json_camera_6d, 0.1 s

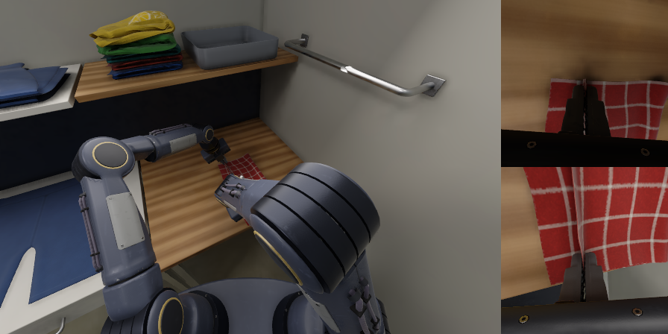R 9 167 658, 26 47 85, 84 -54 4, 2. L -123 -27 839, 24 43 87, 84 -54 3, 2. Base. Head 0 47. Camera 1383, 0 -68 -73
{"right": {"position": [0.009, 0.167, 0.658], "rotation": [-0.475, -0.700, 0.533, 0.840, -0.542, 0.037], "gripper": 0.002}, "left": {"position": [-0.123, -0.027, 0.839], "rotation": [-0.484, -0.725, 0.490, 0.842, -0.539, 0.032], "gripper": 0.002}, "base": [0.000, 0.000, 0.000], "head": [0.002, 0.821]}

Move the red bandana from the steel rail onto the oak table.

{"right": {"position": [0.007, 0.169, 0.658], "rotation": [-0.474, -0.699, 0.535, 0.841, -0.540, 0.039], "gripper": 0.017}, "left": {"position": [-0.125, -0.025, 0.839], "rotation": [-0.484, -0.724, 0.490, 0.841, -0.540, 0.033], "gripper": 0.017}, "base": [0.000, 0.000, 0.000], "head": [0.002, 0.821]}
